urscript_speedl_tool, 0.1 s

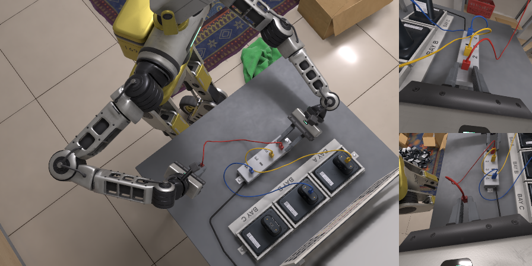R -62 1284 338, 44 71 55, 79 -1 -62, 12. L 223 1398 449, -69 48 -55, -62 1 78, 31. Base. Camera 1446, -5 94 33, 100 5 0

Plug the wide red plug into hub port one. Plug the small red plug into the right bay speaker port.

speedl(in_tool([-0.001, 0.022, -0.003, 0.00, 0.00, 0.00]), a=5) # right
rq_move(255) # right
speedl(in_tool([0.004, 0.005, -0.028, 0.00, 0.00, 0.00]), a=5) # left
rq_move(184) # left
set_base([0.000, 0.000, 0.00])
